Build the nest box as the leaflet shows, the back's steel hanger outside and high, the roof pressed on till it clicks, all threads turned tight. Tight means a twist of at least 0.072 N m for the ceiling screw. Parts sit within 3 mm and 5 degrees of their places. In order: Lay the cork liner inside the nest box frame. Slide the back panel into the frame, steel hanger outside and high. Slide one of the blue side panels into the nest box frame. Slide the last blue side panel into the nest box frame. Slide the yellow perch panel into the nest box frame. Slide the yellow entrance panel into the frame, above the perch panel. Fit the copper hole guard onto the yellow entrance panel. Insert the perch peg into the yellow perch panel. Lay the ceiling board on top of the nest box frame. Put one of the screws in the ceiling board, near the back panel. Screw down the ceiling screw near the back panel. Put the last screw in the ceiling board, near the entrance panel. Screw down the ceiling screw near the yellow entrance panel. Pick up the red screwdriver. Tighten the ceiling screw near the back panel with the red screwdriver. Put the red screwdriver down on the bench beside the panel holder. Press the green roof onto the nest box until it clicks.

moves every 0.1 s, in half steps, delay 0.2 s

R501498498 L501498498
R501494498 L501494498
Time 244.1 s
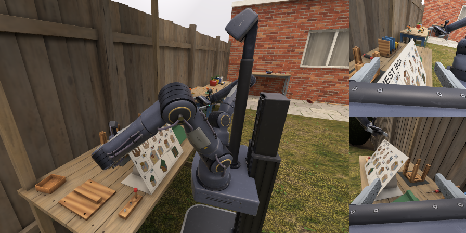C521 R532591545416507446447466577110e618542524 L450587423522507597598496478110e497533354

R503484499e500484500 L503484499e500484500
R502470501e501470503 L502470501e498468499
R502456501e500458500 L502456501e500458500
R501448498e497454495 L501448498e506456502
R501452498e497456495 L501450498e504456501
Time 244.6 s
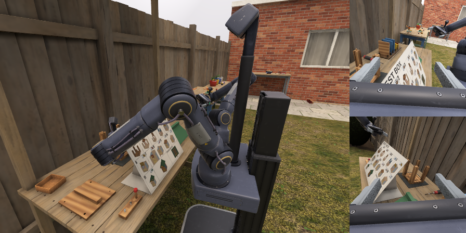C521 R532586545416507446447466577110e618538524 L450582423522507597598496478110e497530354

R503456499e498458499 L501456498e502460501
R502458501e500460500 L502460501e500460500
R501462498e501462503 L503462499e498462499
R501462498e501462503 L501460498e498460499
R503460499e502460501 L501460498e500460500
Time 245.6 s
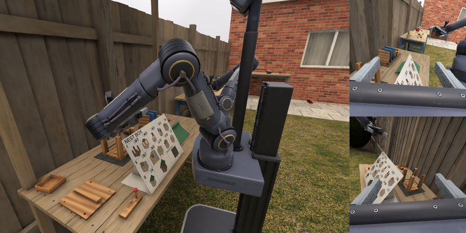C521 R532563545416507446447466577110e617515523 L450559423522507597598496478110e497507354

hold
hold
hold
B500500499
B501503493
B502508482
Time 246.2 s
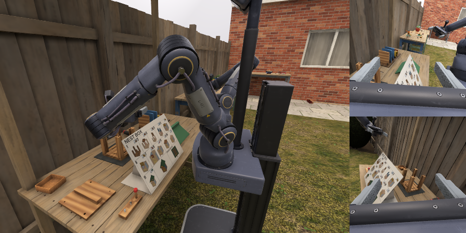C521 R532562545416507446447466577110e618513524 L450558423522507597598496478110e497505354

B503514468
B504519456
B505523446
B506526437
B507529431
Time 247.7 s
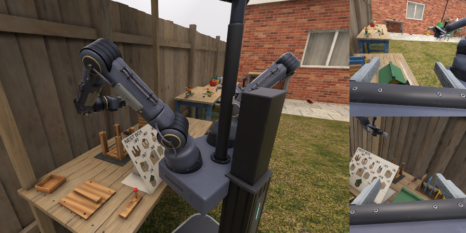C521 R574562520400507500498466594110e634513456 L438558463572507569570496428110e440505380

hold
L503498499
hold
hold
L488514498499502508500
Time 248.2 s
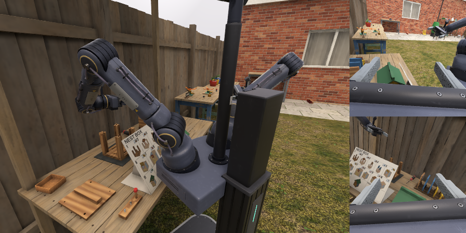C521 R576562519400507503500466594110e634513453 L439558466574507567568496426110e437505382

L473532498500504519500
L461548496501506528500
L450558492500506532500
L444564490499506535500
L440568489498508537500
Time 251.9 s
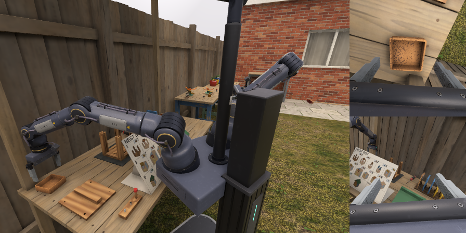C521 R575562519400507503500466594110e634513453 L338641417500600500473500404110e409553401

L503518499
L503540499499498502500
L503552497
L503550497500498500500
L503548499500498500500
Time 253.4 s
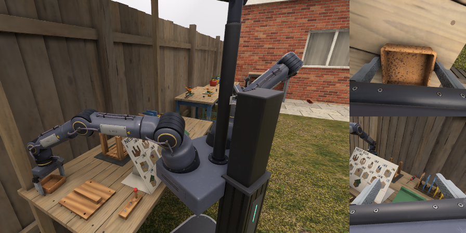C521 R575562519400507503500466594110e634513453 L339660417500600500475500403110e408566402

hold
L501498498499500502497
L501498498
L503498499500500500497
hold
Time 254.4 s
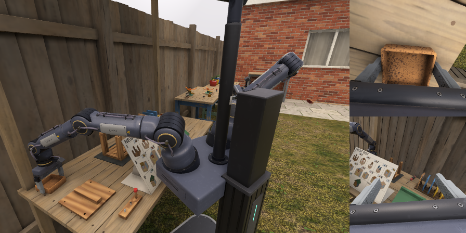C521 R575562519400507503500466594110e634513453 L339660417499600500475500403095e408566402

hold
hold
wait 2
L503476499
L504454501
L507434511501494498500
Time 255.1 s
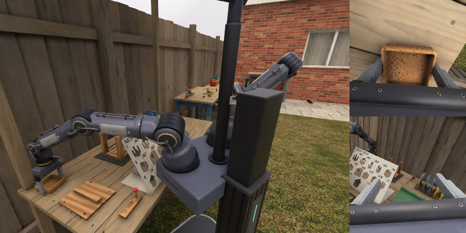C521 R575562519400507503500466594110e634513453 L339660417500600500475500403094e408566402

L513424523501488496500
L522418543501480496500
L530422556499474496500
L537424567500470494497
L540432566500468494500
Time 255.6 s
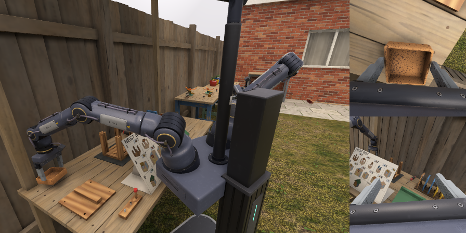C521 R575562518400507503500466594110e634513453 L342642422501600501484501401092e410552404

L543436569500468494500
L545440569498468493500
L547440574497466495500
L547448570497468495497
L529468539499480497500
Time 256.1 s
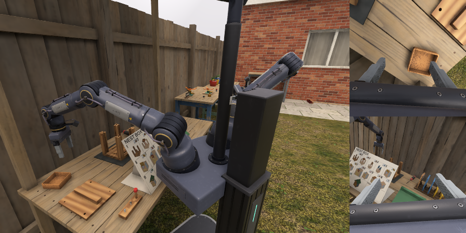C521 R576562519400507503500466594110e634513453 L352624442507600501514500401089e416538413

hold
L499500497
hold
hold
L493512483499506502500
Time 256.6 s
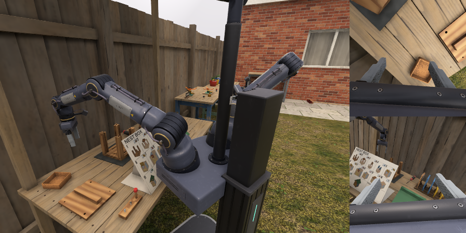C521 R576562519400507503500466594110e634513453 L358617451508600501529498404086e420534417

L482528465499512504524
L473542447498518506500
L467552439498522508500
L467556434498524508500
L464556431499526508500
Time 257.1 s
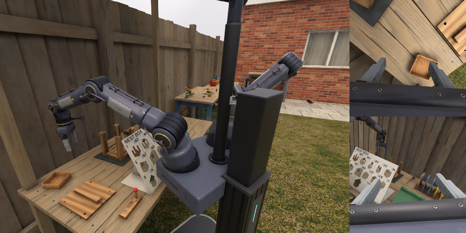C521 R576562519400507503500466594110e634513453 L355622445506600499521498402086e418536415

L465554434499524508500
L469550441499522508500
L475538454499518508500
L481528467498512506500
L491514482499506502500
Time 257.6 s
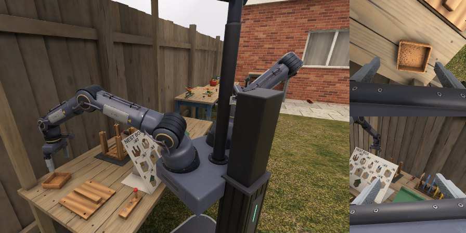C521 R576562518400507503500466594110e634513453 L345638427498600497499497400110e413544408

hold
hold
hold
L503518499
L503538499
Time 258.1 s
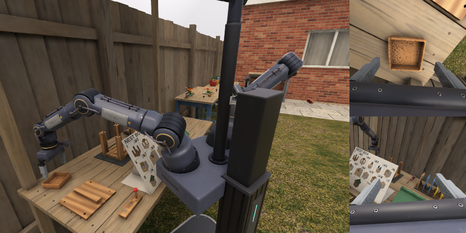C521 R575562519400507503500466594110e634513453 L343642423496600497493497400110e412546406

L502548501502500501500
L502546501
L503548499502500501500
L503544499
L503534499
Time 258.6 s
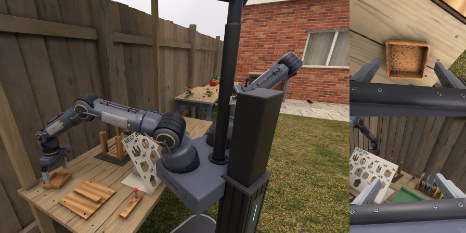C521 R575562519400507503500466594110e634513453 L343651423496600498493497400110e410553406

L502524501
L502512501
hold
hold
L501498498500500500497
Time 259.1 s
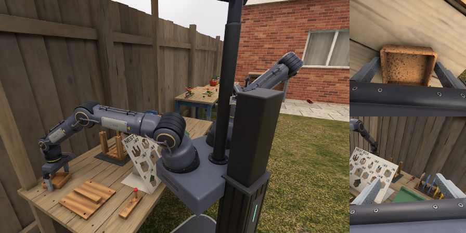C521 R575562519400507503500466594110e634513453 L343660423496600498493498400110e409559407

hold
hold
hold
L503498499500500500497
hold
L501498498500500500497
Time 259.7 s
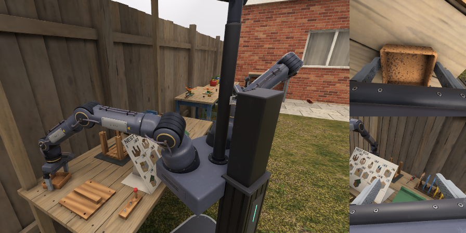C521 R575562519400507503500466594110e634513453 L343660423496600498493498400107e409559407

hold
L501498498502500501497
hold
L503498499500500500497
hold
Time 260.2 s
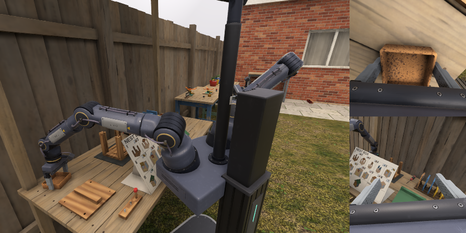C521 R575562519400507503500466594110e634513453 L343660423496600499493498400098e409559406

L500498500500500500497
hold
hold
hold
hold
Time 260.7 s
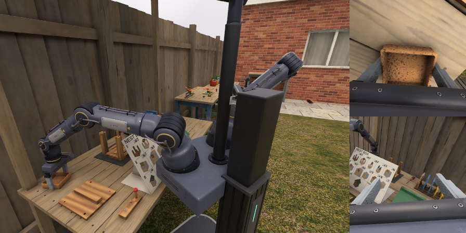C521 R575562519400507503500466594110e634513453 L343660423496600499493498400094e409559406

hold
hold
hold
L501498498
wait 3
L501480498
L501456498
L503436499
L503424499
L501410498
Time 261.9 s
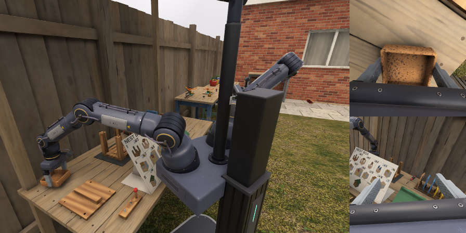C521 R575562519400507503500466594110e634513453 L343654423496600499493498400094e410556406

L501404498
L502400501
L503400499
L501402498
L500404500
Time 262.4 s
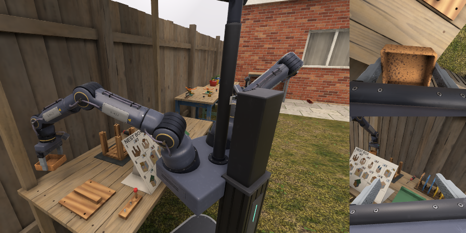C521 R575562519400507503500466594110e634513453 L343629423496600499493498400094e414540404

L501410498
L501418498
L501434498
L503454499
L503476499
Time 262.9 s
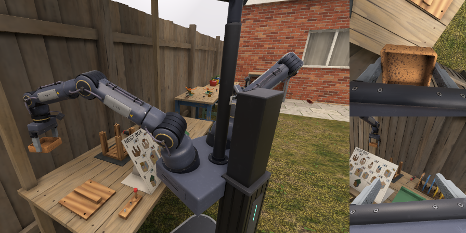C521 R575562519400507503500466594110e634513453 L343604423496600499493498400094e419529403

L501490498
hold
hold
hold
hold
B501498500
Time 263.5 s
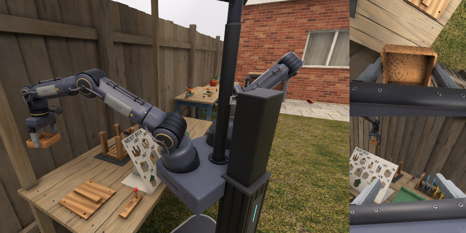C521 R575562519400507503500466594110e634513453 L343600423496600499493498400094e420527403

B503494500
B506487500
L504498501 B510480500
B513472500
B516467500
B519461500
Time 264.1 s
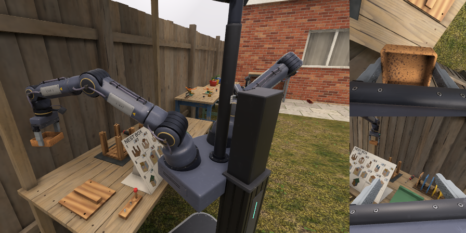C521 R578562523400507503500466594110e636513458 L346600428496600499493499400094e422527408

B522456500
B524451500
B525448500
B527444500
B529439501
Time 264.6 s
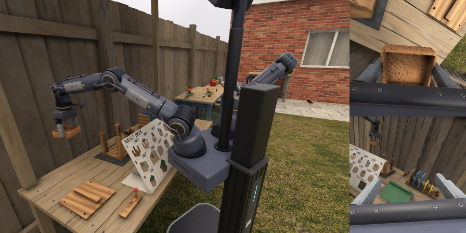C521 R589562546400507503500466594110e647513480 L357600451496600499493498400094e433527431

B529439501
B530438500
B530438500
B531437500
B530438500
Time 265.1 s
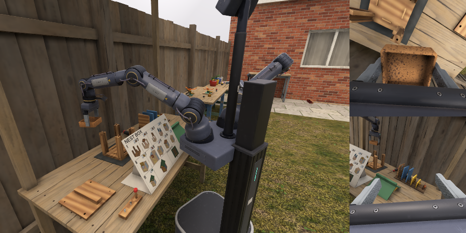C521 R606562579400507503500466594110e664513513 L373600483496600499493498400094e450527463

B529441500
B528443500
B525447500
B524449500
B522455500
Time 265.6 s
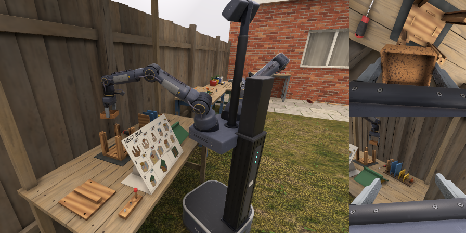C521 R622562613400507503500466594110e680513546 L390600517496600498493498400094e466527496

B520460500
B516466500
B514471500
B510479500
B507486500
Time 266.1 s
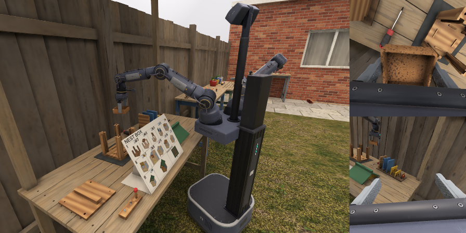C521 R634562636400507503500466594110e692513570 L402600541496600498493498400094e478527520

B503493500
hold
hold
hold
hold
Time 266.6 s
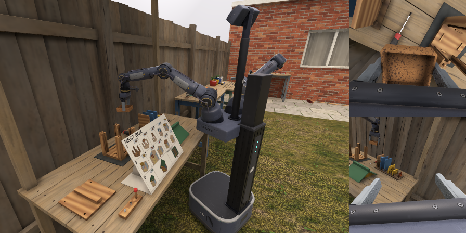C521 R637562643400507503500466594110e696513577 L405600547496600498493498400094e482527527

hold
hold
hold
L501498485500492500500
L500498473500482500500
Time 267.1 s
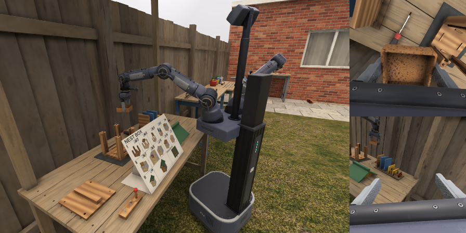C521 R637562643400507503500466594110e696513577 L405600547496600499493498400094e481527527

L500498460500474500500
L499498451501468498500
L498500447503466499500
L498500447502466501500
L499500445500464500500
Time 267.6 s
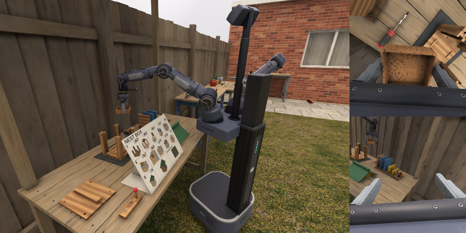C521 R637562643400507503500466594110e696513577 L405600538497600498515499401094e482526524

L500502448501464498500
L498504447501464498500
L498504447500464500500
L498504447502464501500
L498506447502464501500
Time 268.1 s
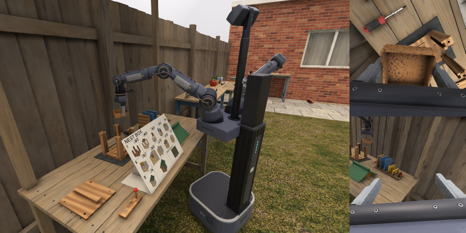C521 R637562643400507503500466594110e696513577 L404601523499600498548499412094e481526519

L498508447501466498500
L498512447501464498500
L500514449502464501500
L500514449502464501500
L498514453500466500500
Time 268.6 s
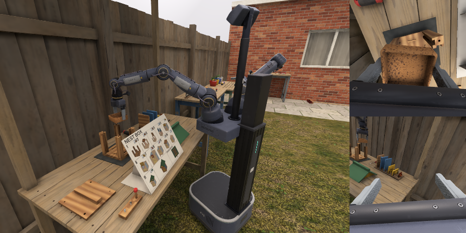C521 R637562643400507503500466594110e696513577 L403604509500600499575499434094e480528514

L499516458500470500500
L500516468502476501500
L499510477500482500500
L500504487500492500500
hold
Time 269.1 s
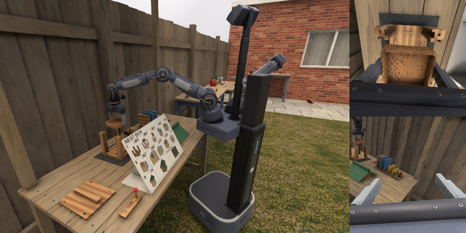C521 R637562643400507503500466594110e696513577 L403609498500600500590500457094e478531509

hold
hold
hold
L503516503
L504534506
L504536506500498500500
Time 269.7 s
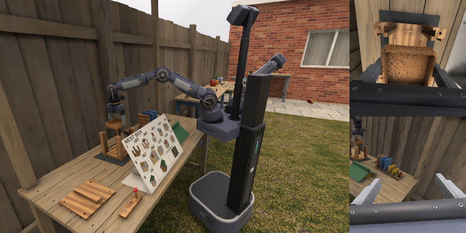C521 R637562643400507503500466594110e696513577 L403609498500600500591500459094e478531508

L503530503
L502526501
L501528498
L501542498
L503554499
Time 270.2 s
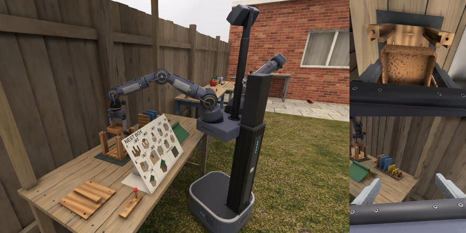C521 R637562643400507503500466594110e696513577 L403619499500600500591500459094e477534509

L503564499
L500568500
L500570500
L502568501
L503562499
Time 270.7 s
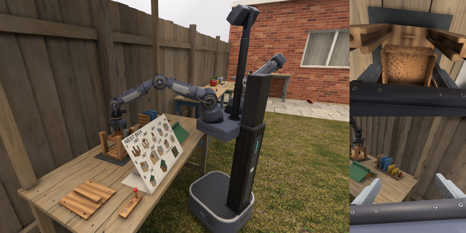C521 R637562643400507503500466594110e696513577 L403636499500600500591500459094e473542509

L501554498
L501540498
L502528501
L502520501
L501518498
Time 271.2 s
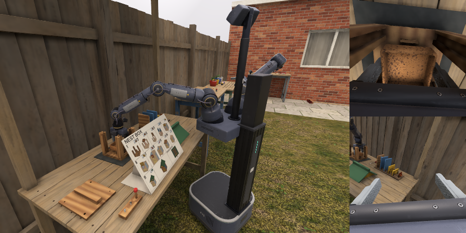C521 R637562643400507503500466594110e696513577 L403651499500600500591500459094e471553509

L501510498
hold
hold
L502498501500500500510
hold
hold
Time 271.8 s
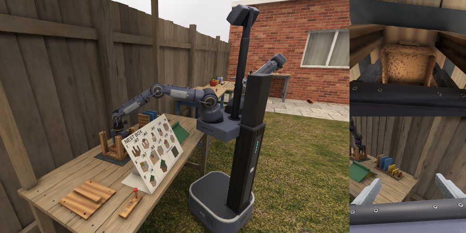C521 R637562643400507503500466594110e696513577 L403654499500600500591500459094e470556509

hold
L501494498
L501474498
L503450499
L502436501
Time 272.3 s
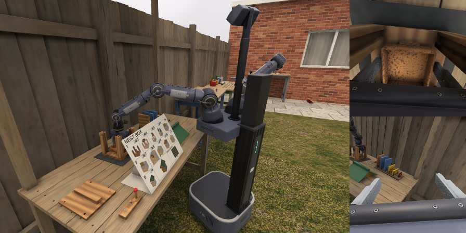C521 R637562643400507503500466594110e696513577 L403653499500600500591500459104e470556509

L502432501
L501426498
L501416498
L502402501
L501396503
